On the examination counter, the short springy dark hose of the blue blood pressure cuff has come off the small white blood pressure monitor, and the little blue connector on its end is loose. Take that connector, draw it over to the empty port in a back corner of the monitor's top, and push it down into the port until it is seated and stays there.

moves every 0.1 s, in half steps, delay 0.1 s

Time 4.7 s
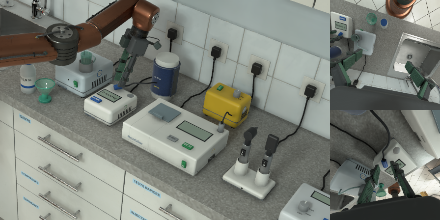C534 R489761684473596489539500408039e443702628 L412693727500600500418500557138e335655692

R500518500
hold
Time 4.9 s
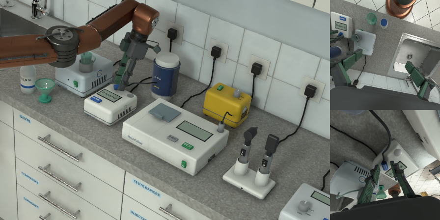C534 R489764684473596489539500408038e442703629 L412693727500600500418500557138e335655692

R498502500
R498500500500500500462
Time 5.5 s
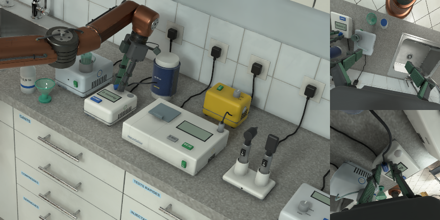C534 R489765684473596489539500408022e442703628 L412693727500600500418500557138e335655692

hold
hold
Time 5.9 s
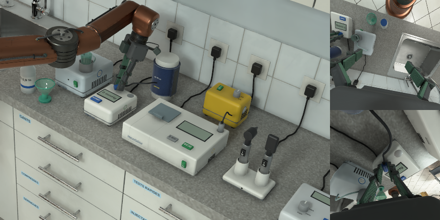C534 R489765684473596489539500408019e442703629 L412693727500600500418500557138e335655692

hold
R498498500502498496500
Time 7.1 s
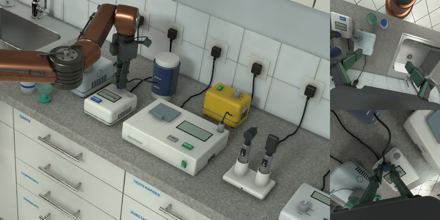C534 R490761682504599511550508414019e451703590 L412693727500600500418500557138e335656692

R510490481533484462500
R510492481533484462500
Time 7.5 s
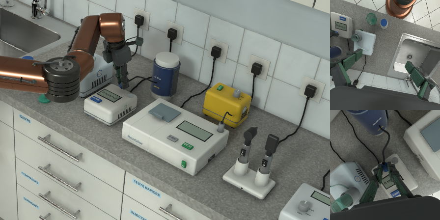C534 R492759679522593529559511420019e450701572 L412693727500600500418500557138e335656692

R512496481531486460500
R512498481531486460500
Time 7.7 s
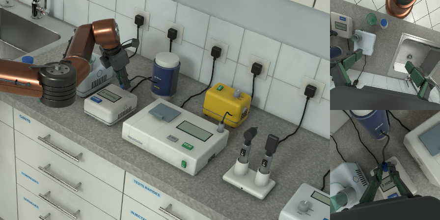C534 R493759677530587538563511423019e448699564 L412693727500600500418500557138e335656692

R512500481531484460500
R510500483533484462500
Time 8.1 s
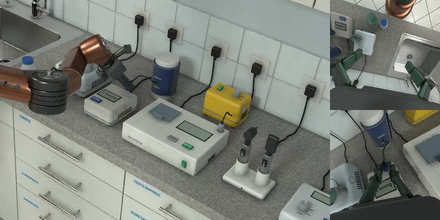C534 R496759674544572554571509430019e444698552 L412693727500600500418500557138e335656692

R503506488529486465500
R501506490526486467500
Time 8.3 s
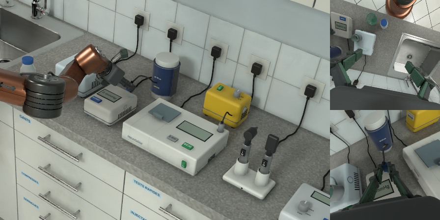C534 R497759673549563561574508433019e443700548 L412693727500600500418500557138e335656692

R501508492526486469500e478566455
R501508492524488471500
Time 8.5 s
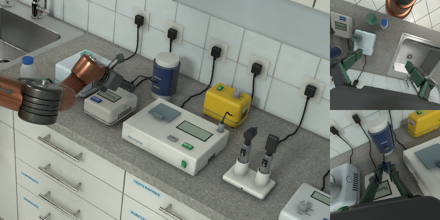C534 R497760673551554567577506436019e441704544 L412693727500600500418500557138e335656692

R501508492524488473500
R501506494519490474500
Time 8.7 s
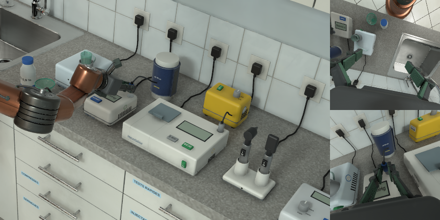C534 R497761672552546572579504439019e439710541 L412693727500600500418500557138e335656692

R503504492517494478500
R501502494512496483500
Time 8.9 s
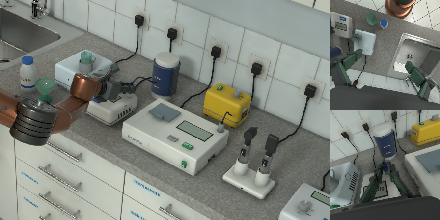C534 R497761672553539576581502442019e437718539 L412693727500600500418500557138e335656692

hold
R498500498505498495500
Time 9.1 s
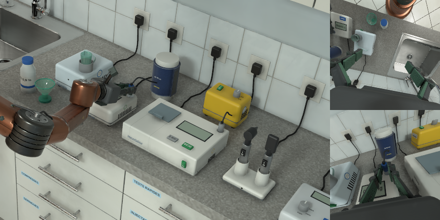C534 R497762671554534577582501443019e435723538 L412693727500600500418500557138e335656692

hold
hold
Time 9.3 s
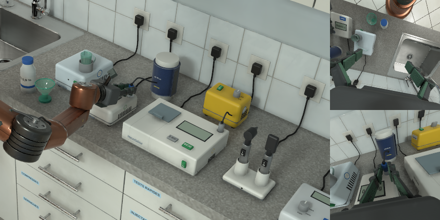C534 R497762671554533578582500443019e435724538 L412693727500600500418500557138e335656692

hold
hold
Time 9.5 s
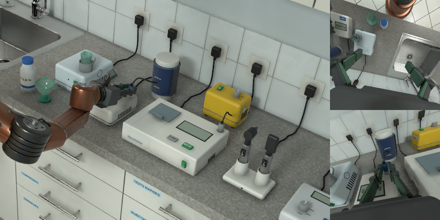C534 R497762671554532578582500443019e435725537 L412693727500600500418500557138e335656692

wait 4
R498502500504500497500
R496508499507500495500
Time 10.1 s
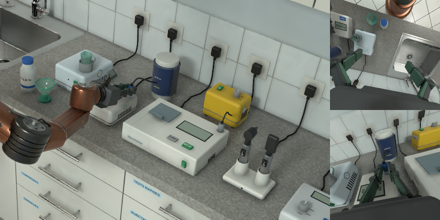C534 R497762671554532578582500443019e435725537 L412693727500600500418500557138e335656692

R496514498
R498516498
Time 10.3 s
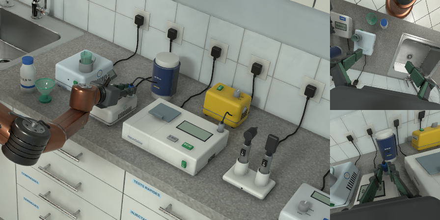C534 R497763672554530579582500443019e433729537 L412693727500600500418500557138e335656692

R498512498
R498510500
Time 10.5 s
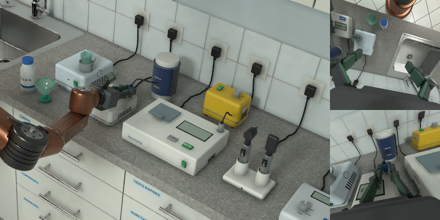C534 R497764671554529579582500443019e432732537 L412693727500600500418500557138e335656692

R498506500
R498506500
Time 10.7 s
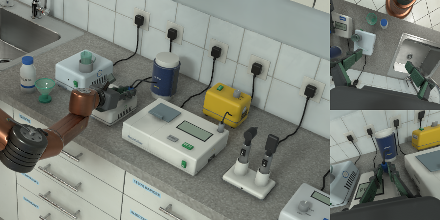C534 R497765671554529579582500443019e432732537 L412693727500600500418500557138e335656692

R498506500
R498508500
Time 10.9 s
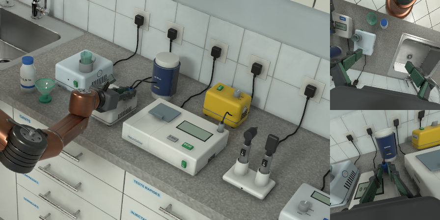C534 R497765671554529579582500443019e432733537 L412693727500600500418500557138e335656692

hold
hold
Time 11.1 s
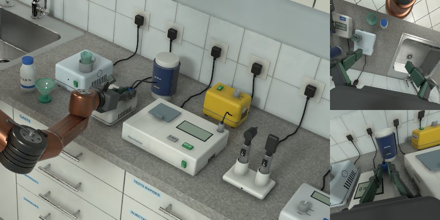C534 R497765671554529579582500443019e432734537 L412693727500600500418500557138e335656692

hold
R498504500500500500517
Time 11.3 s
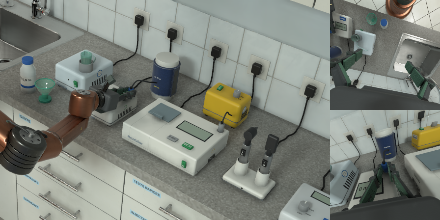C534 R497765671555528579582500443019e432734537 L412693727500600500418500557138e335656692

R498500500500500500525
hold
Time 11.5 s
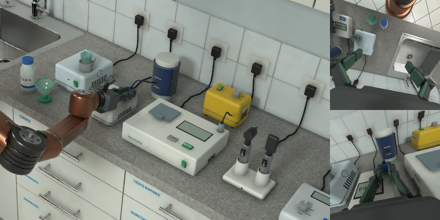C534 R497766671554529579582500443023e432734537 L412693727500600500418500557138e335656692

L498498500
hold
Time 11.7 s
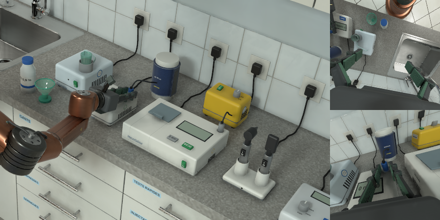C534 R497766671554528579582500443038e432734537 L412693727500600500418500557138e335656692

hold
hold
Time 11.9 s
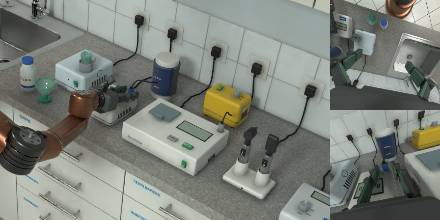C534 R497765671554528579582500443044e432734537 L412693727500600500418500557138e335656692

R496496498500500500526
R490484487
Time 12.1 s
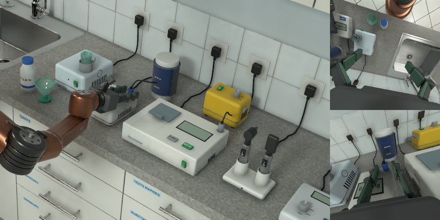C534 R497765671554528579582500443045e432734537 L412693727500600500418500557138e335656692

R479470471
R469448456
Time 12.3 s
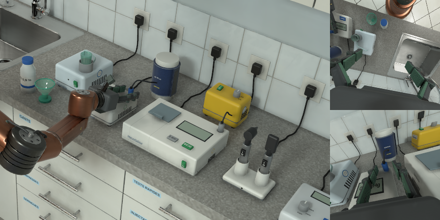C534 R496764670555528579582500443060e431732535 L412693727500600500418500557138e335656692

R462432447
R460416447
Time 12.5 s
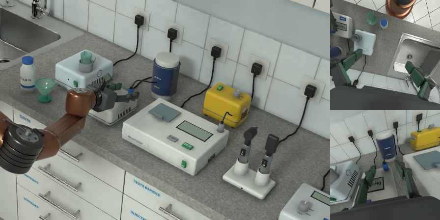C534 R494759665555529579582500443070e430727531 L412693727500600500418500557138e335656692

R464410453
R468416464
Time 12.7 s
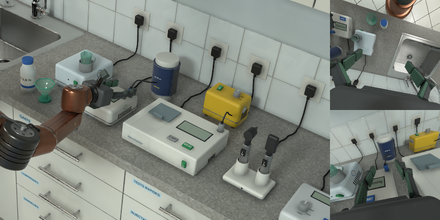C534 R491753661555529579582500443070e429719526 L412693727500600500418500557138e335656692

R477428473
R484448484
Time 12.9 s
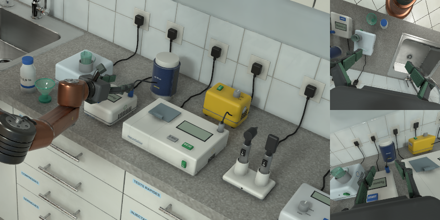C534 R489746659554529579582500443070e428712524 L412693727500600500418500557138e335656692

R491466491
R495480495
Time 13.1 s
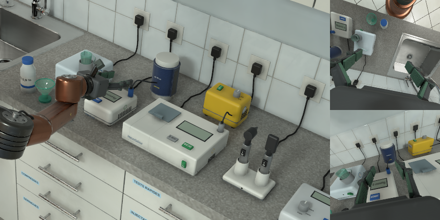C534 R488743658554529579582500443070e427709523 L412693727500600500418500557138e335656692

hold
hold
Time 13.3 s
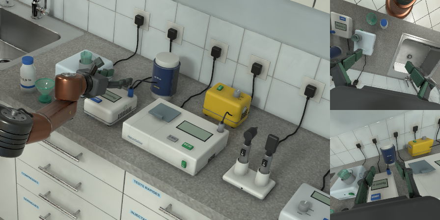C534 R488742657554529579582500443070e427708522 L412693727500600500418500557138e335656692

hold
hold
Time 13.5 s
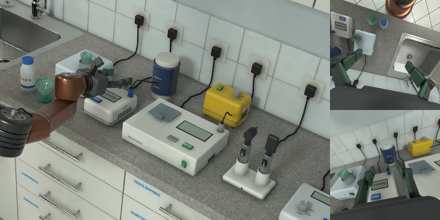C534 R488742657554529579582500443070e427708522 L412693727500600500418500557138e335656692

hold
hold
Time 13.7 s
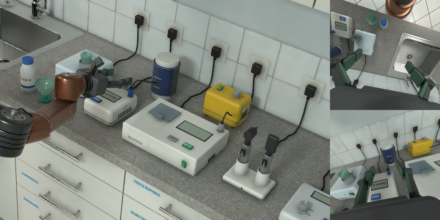C534 R488742657554528579582500443070e427708522 L412693727500600500418500557138e335656692

hold
hold
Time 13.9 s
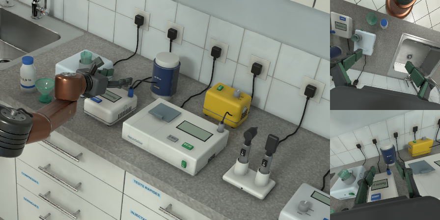C534 R488742657554528579582500443070e427708522 L412693727500600500418500557138e335656692

hold
hold
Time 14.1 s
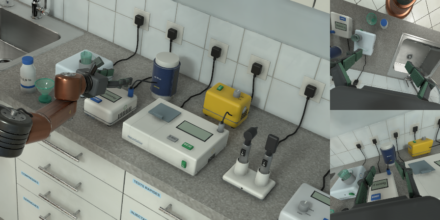C534 R488742657554528579582500443070e427708522 L412693727500600500418500557138e335656692

done
